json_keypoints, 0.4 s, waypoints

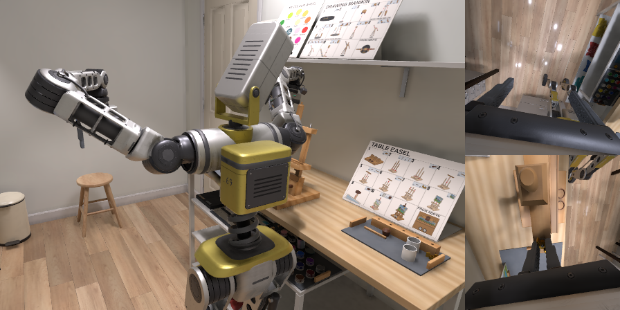R 417 -524 350, 0 21 -98, -18 96 21, 13. L 382 315 329, 0 0 -100, 0 -100 0, 110. Base. Camera -727 494 612, 81 -51 -29, -53 -85 3
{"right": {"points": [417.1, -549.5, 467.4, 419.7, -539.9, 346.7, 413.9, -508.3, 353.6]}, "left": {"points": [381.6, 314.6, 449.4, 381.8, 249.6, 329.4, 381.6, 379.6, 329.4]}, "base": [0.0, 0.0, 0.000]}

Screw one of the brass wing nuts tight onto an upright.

{"right": {"points": [417.4, -549.3, 467.3, 410.6, -531.2, 348.5, 423.1, -515.8, 351.8]}, "left": {"points": [381.6, 314.6, 449.3, 381.8, 249.6, 329.3, 381.7, 379.6, 329.3]}}
